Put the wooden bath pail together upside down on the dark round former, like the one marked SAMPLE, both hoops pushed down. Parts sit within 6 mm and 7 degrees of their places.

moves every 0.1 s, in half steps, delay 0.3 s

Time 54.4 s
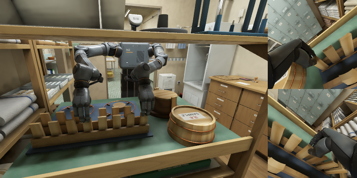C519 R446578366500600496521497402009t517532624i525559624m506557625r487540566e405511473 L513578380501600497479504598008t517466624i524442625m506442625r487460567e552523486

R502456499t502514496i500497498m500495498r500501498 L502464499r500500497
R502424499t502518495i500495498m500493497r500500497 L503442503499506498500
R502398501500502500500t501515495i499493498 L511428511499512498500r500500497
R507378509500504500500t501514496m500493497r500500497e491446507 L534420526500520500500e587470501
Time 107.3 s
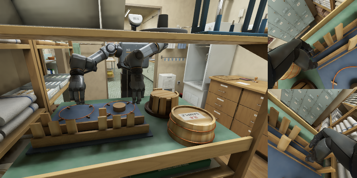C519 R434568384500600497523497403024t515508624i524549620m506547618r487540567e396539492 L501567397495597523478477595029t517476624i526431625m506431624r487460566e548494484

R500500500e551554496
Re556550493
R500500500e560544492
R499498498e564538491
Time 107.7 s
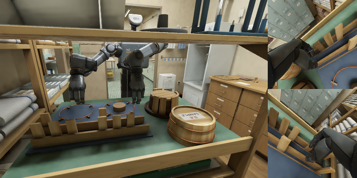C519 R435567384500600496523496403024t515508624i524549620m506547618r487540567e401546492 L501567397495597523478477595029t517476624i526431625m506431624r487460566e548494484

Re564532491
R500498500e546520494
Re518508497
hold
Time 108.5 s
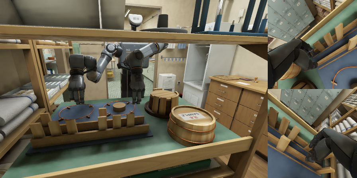C519 R435568384500600497523497403024t515508624i524549620m506547618r487540567e420558489 L501568397495597523478477595029t517476624i526431625m506431624r487460566e548494484

B495500514
R501500502 B491500527
R503498503 L505498503 B487500539
R505496503 B484499549
R507498502 B481499557
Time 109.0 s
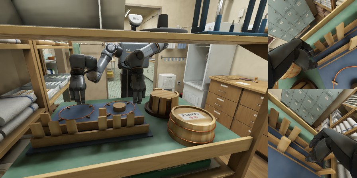C519 R437568384500600497525497403024t515508624i524549620m506547618r487540567e421558489 L503568397495597523476476594029t517476624i526431625m506431624r487460566e549494485

R504498501 B478499563
L501500502 B476498569
R499498502 B474498576
B473498579
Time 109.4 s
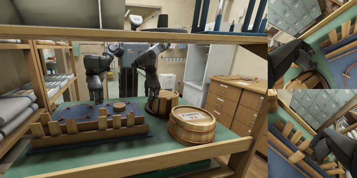C519 R461568384501600497538497407024t515508624i524549620m506547618r487540567e430558486 L525568407492597522464476590029t517476624i526431625m506431624r487460566e558494500

B472498579
B473498579
L498498501 B473498578
B474498575
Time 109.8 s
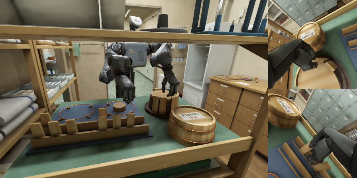C519 R498568391501600497557497418024t515508624i524549620m506547618r487540567e446558484 L556568427487597520445476580029t517476624i526431625m506431624r487460566e568494525

R500500500 B476498570
B478498563
B480499555
R498500499 B483499545
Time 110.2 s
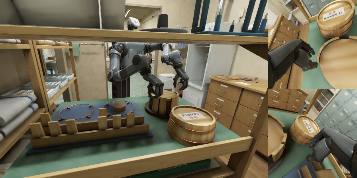C519 R535568408502600497575497434024t515508624i524549620m506547618r487540567e462558485 L583568457483597516428476565029t517476624i526431625m506431624r487460566e571494555

L497500497 B487499537
R497500497 L497502497 B491499527
R499502496 B495499516
R499502496 L499502496 B497499504
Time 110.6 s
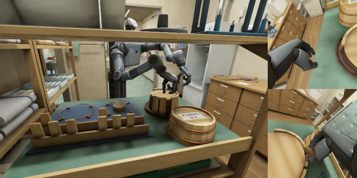C519 R559567425502600498585497447024t515508624i524549620m506547618r487540567e474558489 L597567481480597513418477551029t517476624i526431625m506431624r487460566e569494576

B493499490
B484500473
R492496500 L494496500 B474501455
R486494502 B466501440
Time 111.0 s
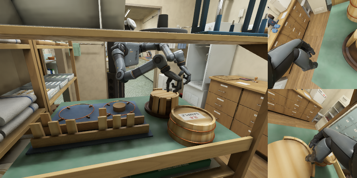C519 R565567431503600498588497452024t515508624i524549620m506547618r487540567e477558490 L601568490480597512415477547029t517476624i526431625m506431624r487460566e568494582

L488492501 B460502431
R494498502 B457503426
L500500500 B457503425
B459503431
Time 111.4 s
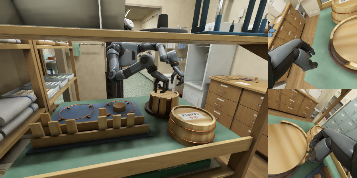C519 R538568427502600498582497443024t515508624i524549620m506547618r487540567e457558496 L580568481481597514420476556029t517476624i526431625m506431624r487460566e556495577

L502500501 B464502440
B471502452
R506500500 L507500502 B480501468
B490501485
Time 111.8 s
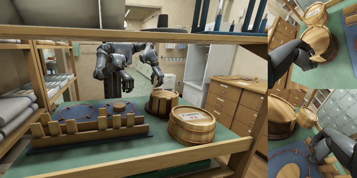C519 R485568427502600497568496427024t515508624i524549620m506547618r487540567e420558511 L537568471485597518434477571029t517476624i526431625m506431624r487460566e535495570

R510502497 L510504497 B498501493
R512502497 L510504497 B501501484
R503502497 B501501466
R492500500 L494498500 B500501448
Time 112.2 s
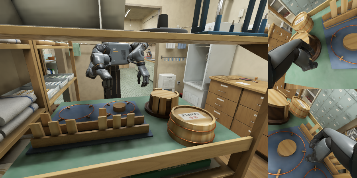C519 R458567432502600497560496420024t515508624i524549620m506547618r487540567e404558522 L514567470487597519442477578029t517476624i526431625m506431624r487460566e524495568

L485496500 B500501437
R492500500 B500501430
R498500501 B500501429
B500501431
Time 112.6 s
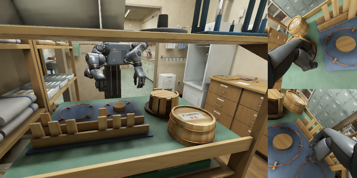C519 R444568431501600497553497415024t515508624i524549620m506547618r487540567e396558525 L503568464488597520449476582029t517476624i526431625m506431624r487460567e519495561

B500501438
B500501447
B500501459
R504498499 L504500501 B500501475
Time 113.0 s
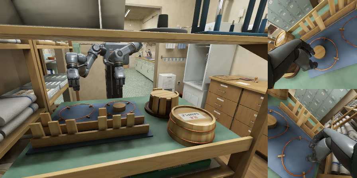C519 R403568435501600497534497406024t515508624i524549620m506547618r487540567e376558538 L468568455493597522467476591029t517476624i526431625m506431624r487460566e505495547

R508498498 B501501491
R510498499 L508500500 B507501500
L506500498 B518501502
R503502495 B530501499
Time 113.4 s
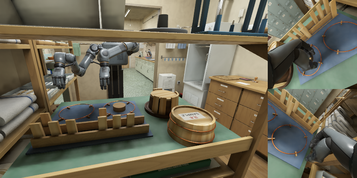C519 R378568442501600496522496402024t515508624i524549620m506547618r487540567e366558547 L446568454496597523479477595029t517476624i526431625m506431624r487460566e494495540

B540500494
B548500492
B555500494
B559500496
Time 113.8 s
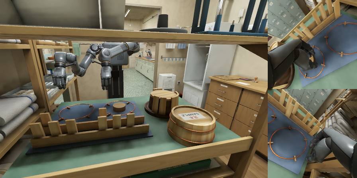C519 R384567435500600496523496403024t515508624i524549620m506547618r487540567e369558539 L451567448495597522478477595029t517476624i526431625m506431624r487460566e498495533

B561499495
B561499495
B559499497
B554499498
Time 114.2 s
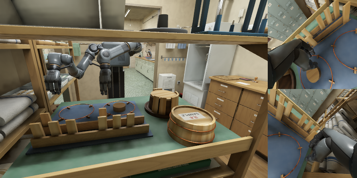C519 R387567412500600496523496403024t515508624i524549620m506547618r487540567e373558517 L454567425496597523478477595029t517476624i526431625m506431624r487460566e502495511

B546499498
B537499499
R500496506 B526499500
B515499501
